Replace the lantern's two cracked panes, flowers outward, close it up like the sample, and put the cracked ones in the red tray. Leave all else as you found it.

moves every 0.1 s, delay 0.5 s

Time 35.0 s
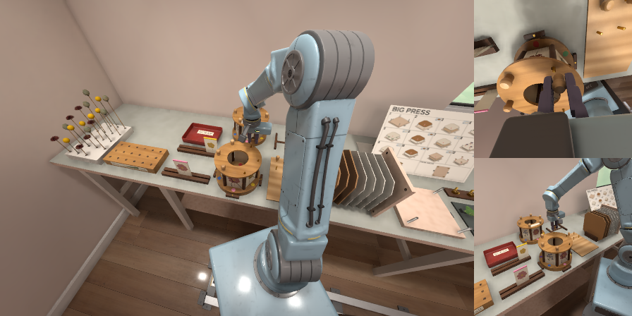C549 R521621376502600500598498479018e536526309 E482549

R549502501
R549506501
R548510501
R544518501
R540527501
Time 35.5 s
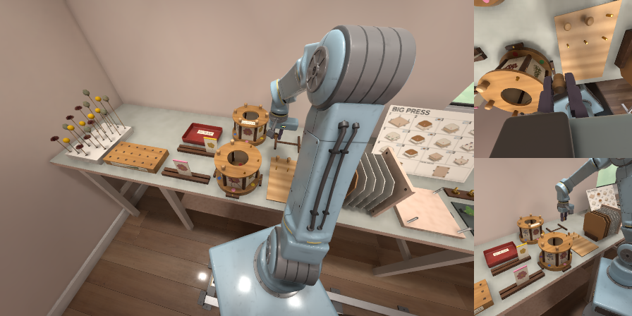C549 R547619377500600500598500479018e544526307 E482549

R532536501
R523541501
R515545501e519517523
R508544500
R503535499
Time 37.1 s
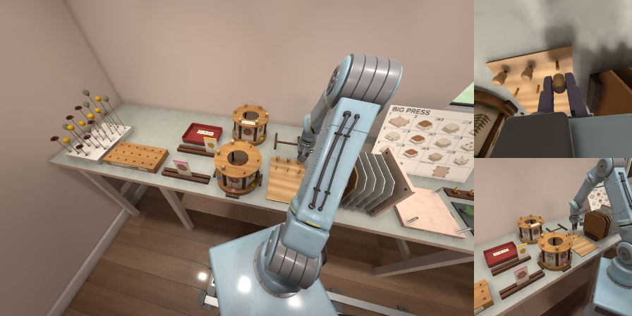C549 R579653377500600500598500479018e563539327 E482549

R500510500
R500507500
hold
hold
hold
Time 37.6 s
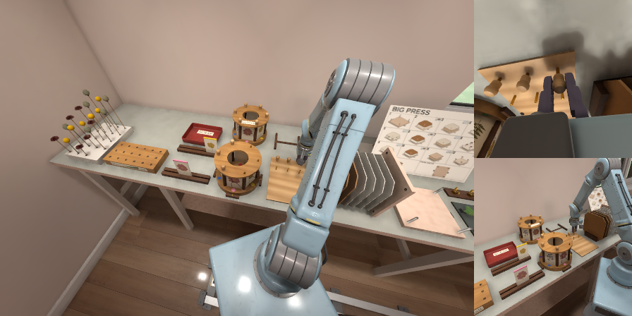C549 R579660377500600500598500479018e564543331 E482549

R500500500500500500510
hold
hold
hold
hold
hold
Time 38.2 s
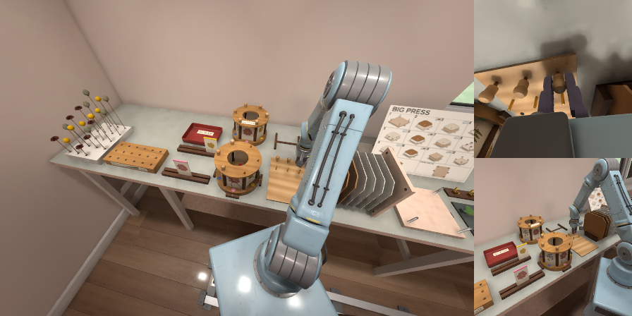C549 R579662377500600500598500479018e565544332 E482549

R499488500
R498475501
R498461500
R499453500
R496448500
R490449500
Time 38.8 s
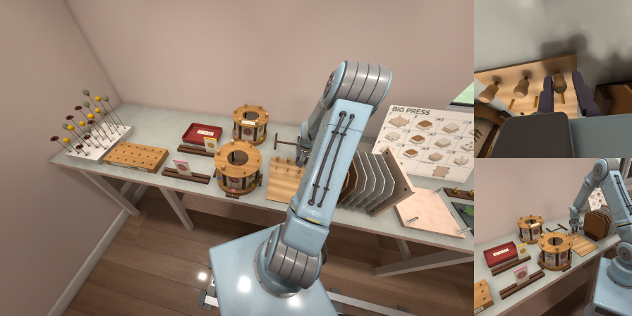C549 R579660377500600500598500479028e564543330 E482549

R480454501
R470459501
R461471502
R453481502
R449491502
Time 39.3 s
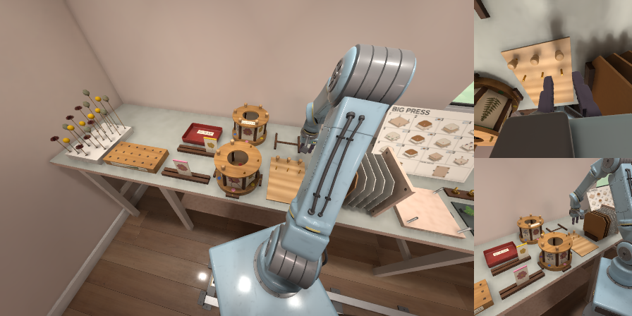C549 R576635377500600500598500479028e557532317 E482549

R448497502
R447501503
R448502503
R448502502
R447502502500500501500
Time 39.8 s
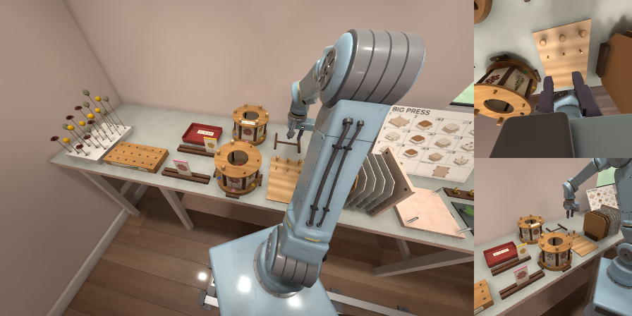C549 R554621378500600500598500479028e546527309 E482549

R447502503
R447502503
R449502502e485505511
R452502502
R460502502
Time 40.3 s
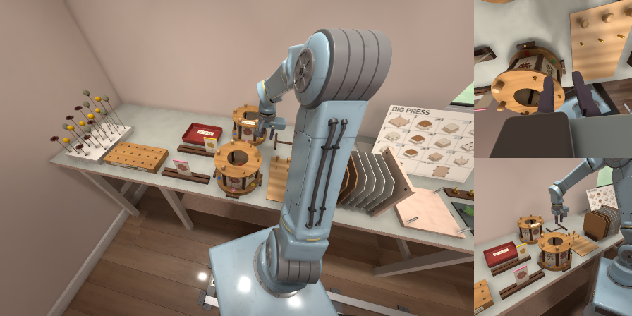C549 R526621380500600500598500479028e537527311 E482549

R472501501
R485500500
hold
hold
hold
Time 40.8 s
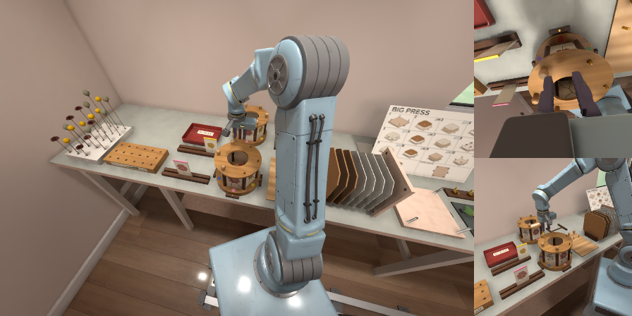C549 R499623381500600500598500479028e528530317 E482549

hold
R500507500
R501514500
R501517500
R501516500
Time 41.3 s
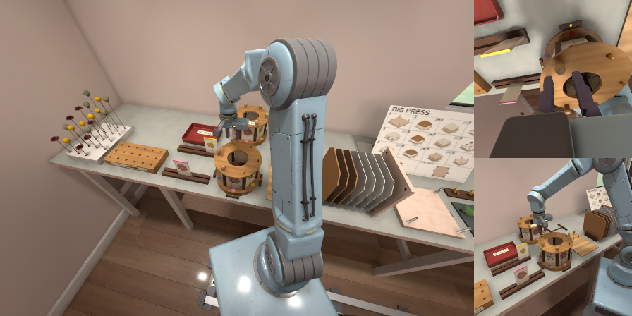C549 R495623381500600500598500479028e526531317 E482549

R501515500
R502513500
R501507499
hold
hold
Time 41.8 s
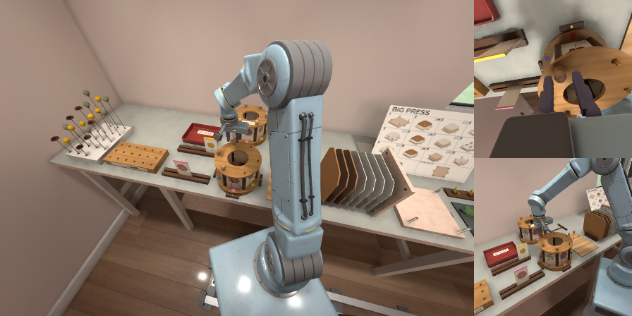C549 R496629381500600500598500479028e526532320 E482549

R501501500500500500472
hold
hold
R500501500
hold
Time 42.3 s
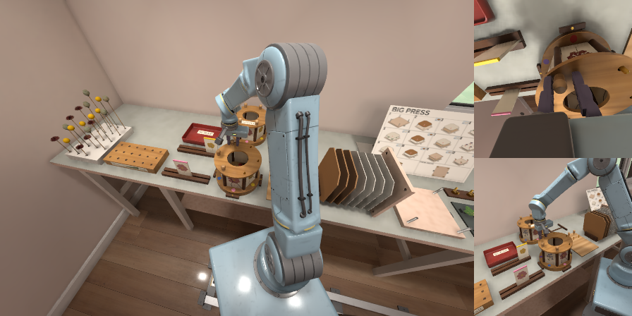C549 R496632381500600500598500479028e525533322 E482549

hold
hold
hold
R499500501501500506500
R498500501502500510500
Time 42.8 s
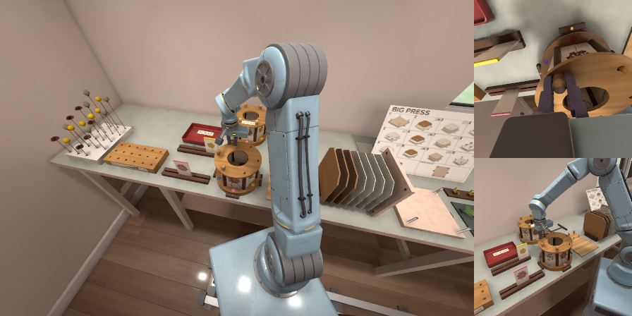C549 R496632381500600500598500479018e525533322 E482549

R499501501502500508500
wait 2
R499491500500500498500
R501480499499500496500
R512471497498500494500
R524471495498500494500
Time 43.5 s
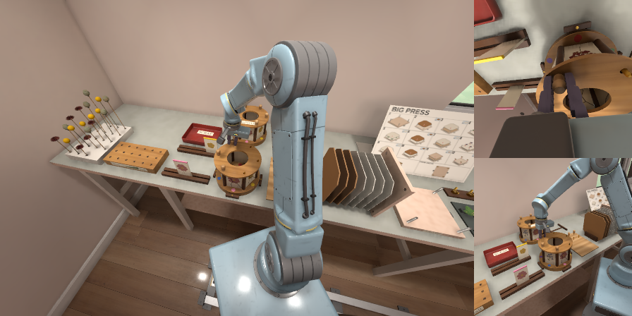C549 R496632381491600502597509479018e529532321 E482549

R537481493499500496500
R545494491
R550501490
R549502490
R549504491
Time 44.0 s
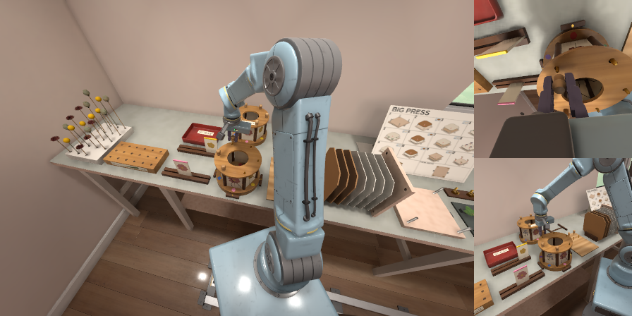C549 R500623380498600500598502479018e529529314 E482549

R549509491
R544518491
R539526492
R532535494
R525541496
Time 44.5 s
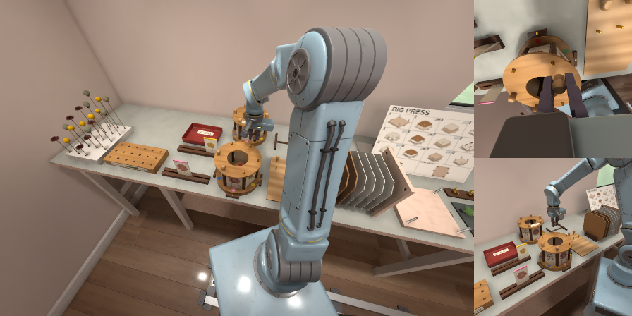C549 R525620375500600500598500479018e538525307 E482549

R515545498e513514527
R508544498
R503537499
R500526500
R499513500
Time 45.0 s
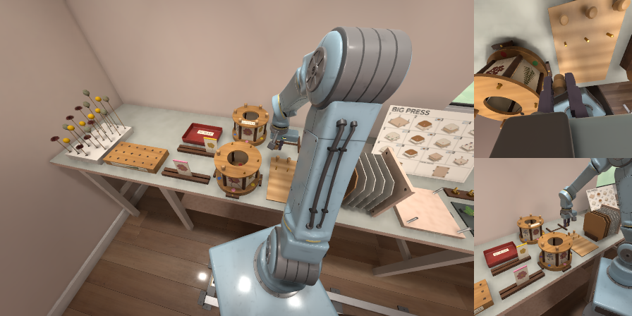C549 R546634371499600499598501479018e545528313 E482549

R500504500
hold
hold
hold
R500506500
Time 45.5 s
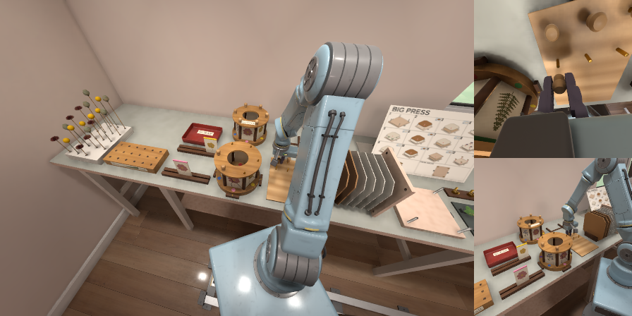C549 R549653370499600499598500479018e548535324 E482549

R501512500
R501514500
R500512499
R500511500
R500511500
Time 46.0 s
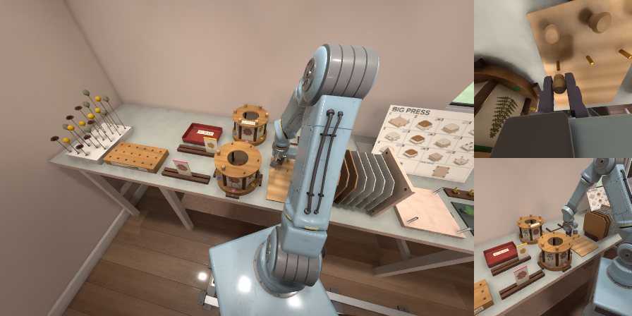C549 R549654370499600500598500479018e548535325 E482549

R500507500
hold
hold
R500500500500500499510
hold
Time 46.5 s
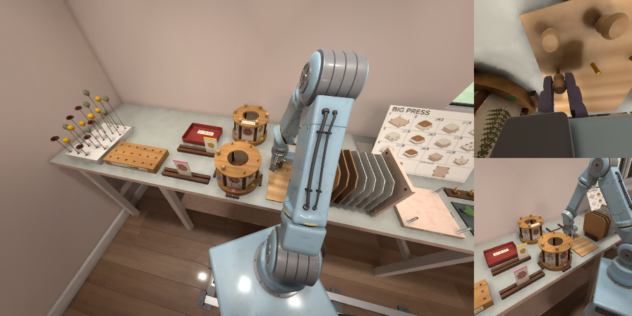C549 R549661370499600500598501479018e549539330 E482549

R500500500500500500500
hold
hold
hold
R499489500
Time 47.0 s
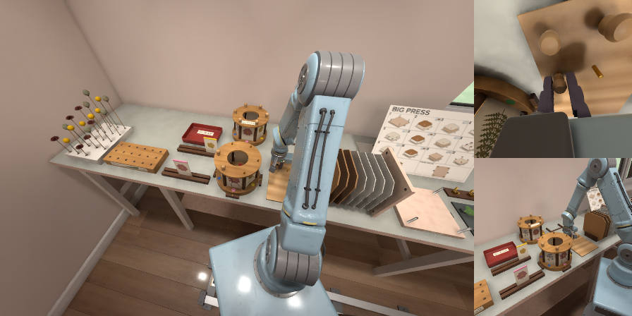C549 R549662370500600500598500479028e548539330 E482549

R498476500
R499462500
R499456500
R496450500
R492450499
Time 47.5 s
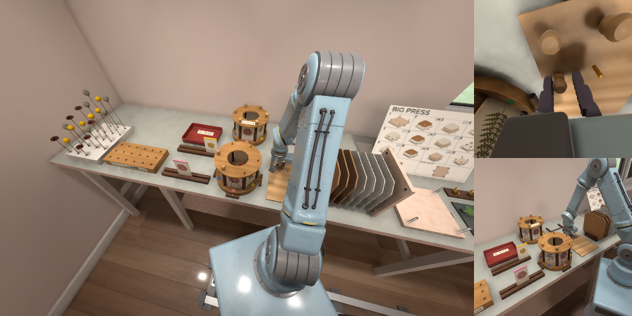C549 R549660370500600500598500479028e548538329 E482549

R483454499
R473459498
R463469497
R457479497
R451489497
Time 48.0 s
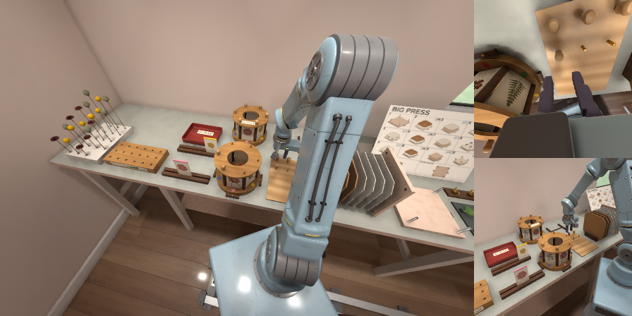C549 R548638370500600500598500478028e546529315 E482549

R450497497
R450501497
R449502496
R448502496
R448502497
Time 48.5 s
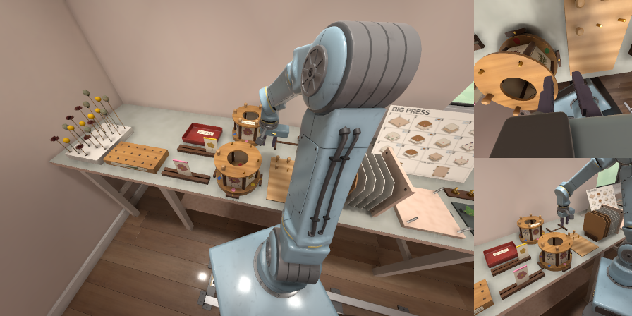C549 R529621369500600500598500478028e539524302 E482549

R450503497e486505512
R454503497
R463502497
R473501497
R487500499
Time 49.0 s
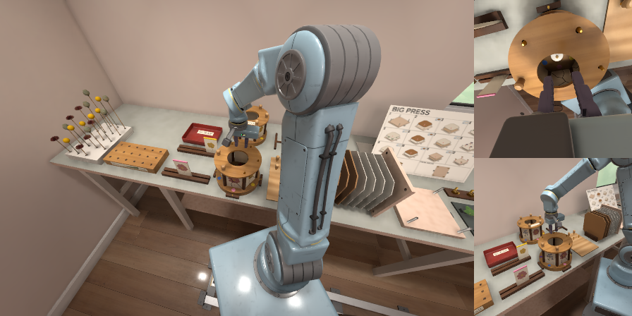C549 R498621367501600500598499479028e529525306 E482549

R496500500
hold
hold
hold
R500508501
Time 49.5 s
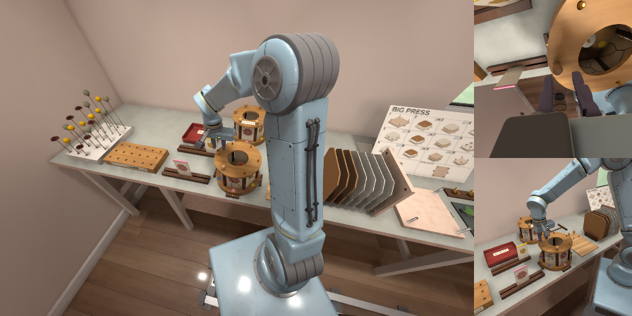C549 R481622366501600500598499479028e522528310 E482549

R500515501
R500517500
R501516499
R501514500
R501513500
hold
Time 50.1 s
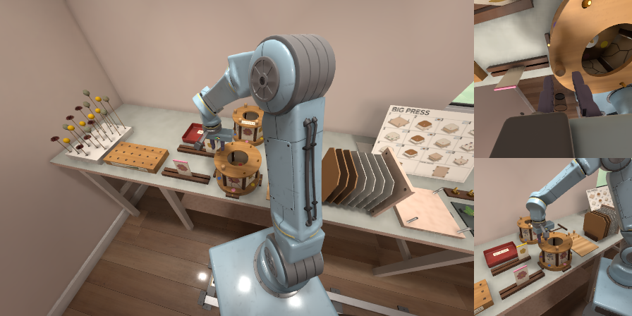C549 R481626366501600500598499479028e522529312 E482549

R500502500
hold
R500501500500500500490
R500501500500500500490
R500501500500500500490
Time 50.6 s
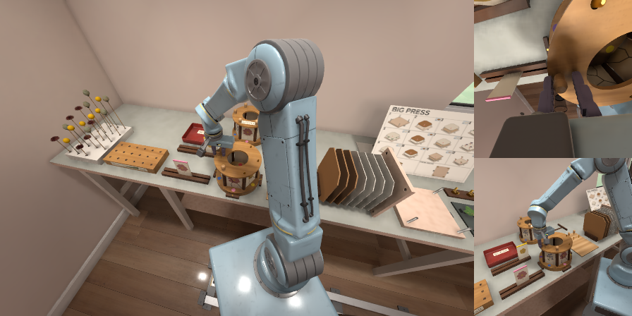C549 R481632366501600500598499479028e521530315 E482549

R500501500500500500480
hold
hold
hold
hold
hold
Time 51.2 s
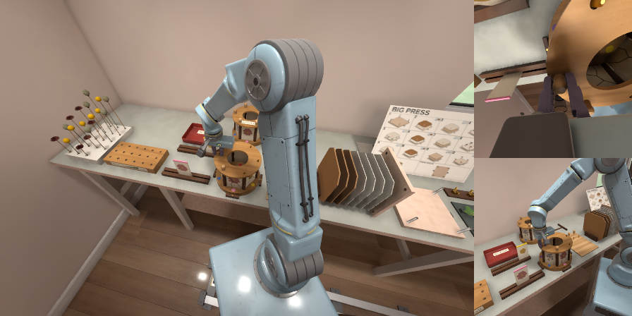C549 R482632366501600500598499478019e520530315 E482549

hold
R498501501502500506500
R497500501503500510500
R498501501502500508500
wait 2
R499491500500499499500
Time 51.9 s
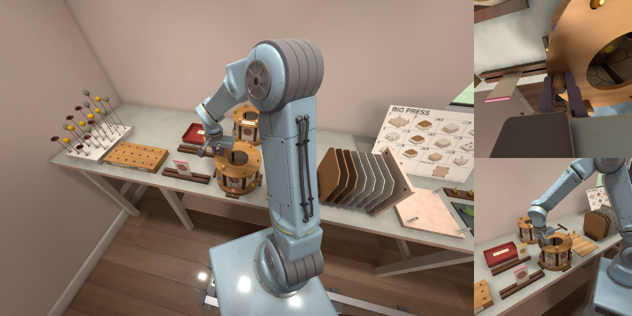C549 R482632366500600500598500478018e521530315 E482549

R501479500499499496500
R513471500499500495500
R528472501499500494500
R541482501
R549494501
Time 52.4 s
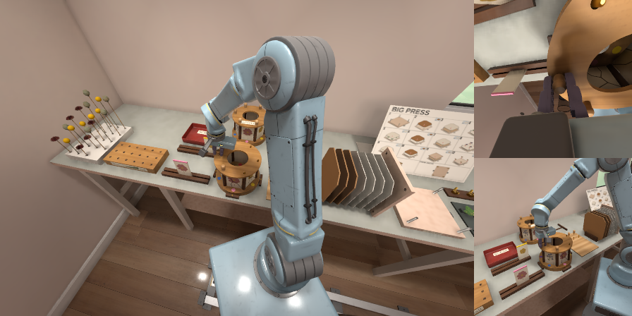C549 R481631366492600502597508478018e524529313 E482549

R553500501
R553500500
R552500501500500499500
R553500501
R553500501
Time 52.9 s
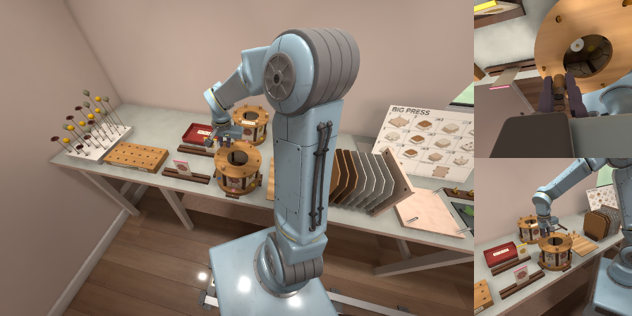C549 R495620366500600501598501479018e530525304 E482549

R553501501
R553504501
R551507501
R548515501
R545525501
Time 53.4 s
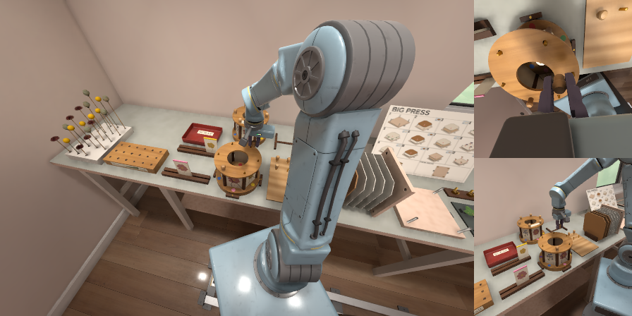C549 R521620366500600500598500479018e536523300 E482549

R536534501e519510523
R528542501e520513528
R517546501e516516531
R509548501e513518533
R504539500e509515527
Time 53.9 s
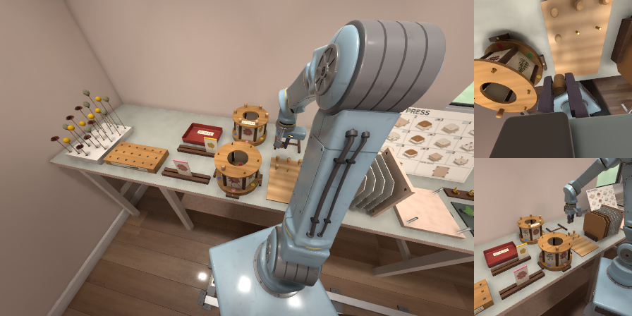C549 R551625367499600500598501479018e545524303 E482549

R501528500e506512520
R500514500
hold
hold
hold
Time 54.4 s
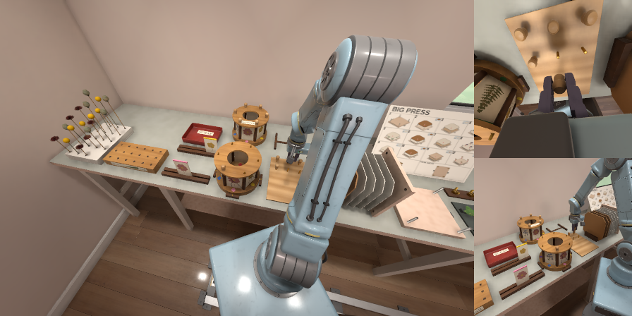C549 R562648367499600500598501479018e554533319 E482549

hold
R499506501
R499513501
R500515501
R500512500
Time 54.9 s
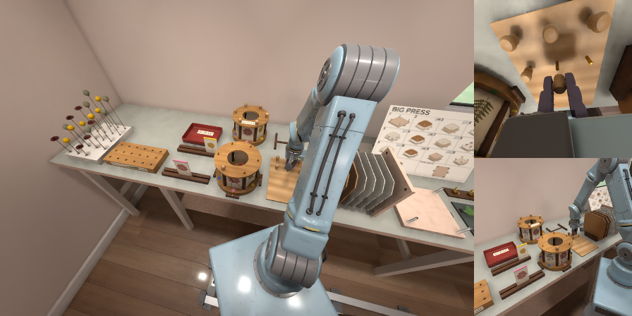C549 R563653367500600500598501479018e554534322 E482549

R500510500
R500510500
R500507500
hold
hold
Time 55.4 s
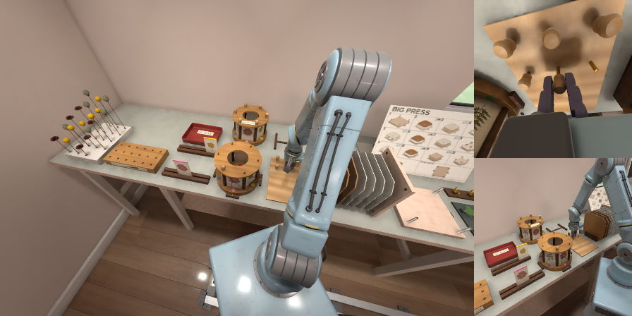C549 R562658367499600500598501479018e555537325 E482549

R500500500500500500510
hold
hold
hold
hold
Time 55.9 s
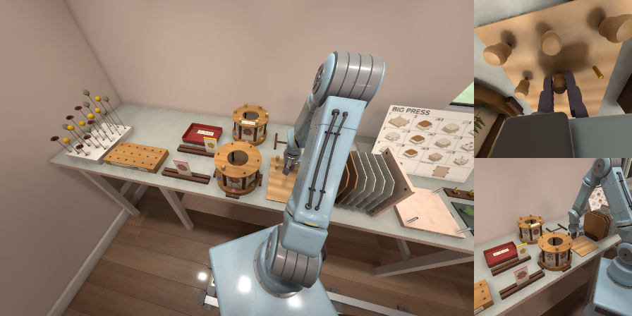C549 R562662367500600500598501479018e556539328 E482549

hold
R499489500
R498476500
R499463500
R499455500
R496451499
R492452498
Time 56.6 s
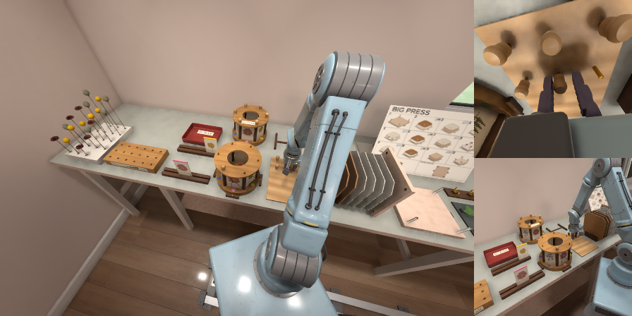C549 R562661367499600500598501479028e555538327 E482549

R484455496
R476460492
R466469490
R459477488
R453488486
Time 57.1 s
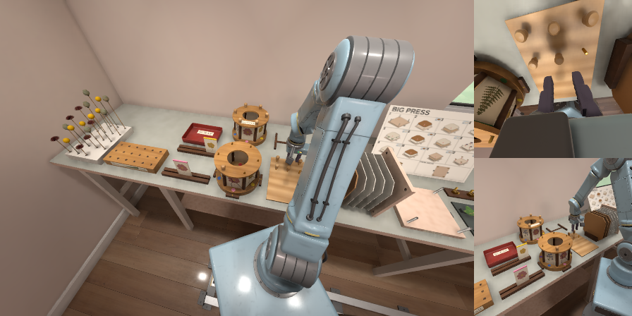C549 R561639367500600501598500479028e550527309 E482549

R451495485
R451500486
R452502487
R452502487
R452502486
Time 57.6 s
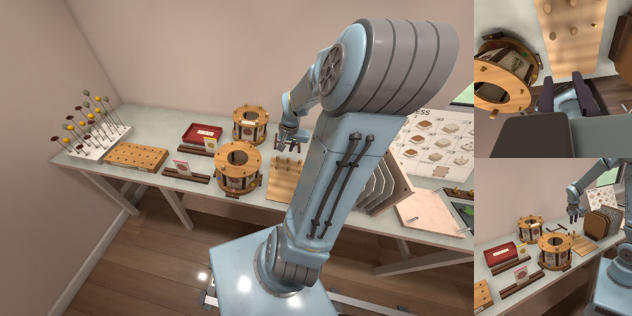C549 R544621362500600501598500479028e540522295 E482549

R451502485
R452502486499500500500
R454502486
R456502487
R463502489
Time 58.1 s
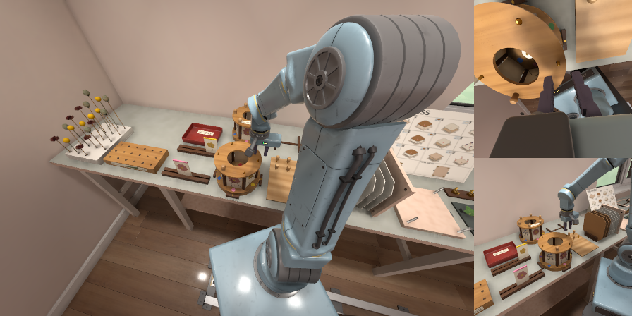C549 R517621354500600501598500479028e534521291 E482549

R474501493
R486500496
hold
hold
hold
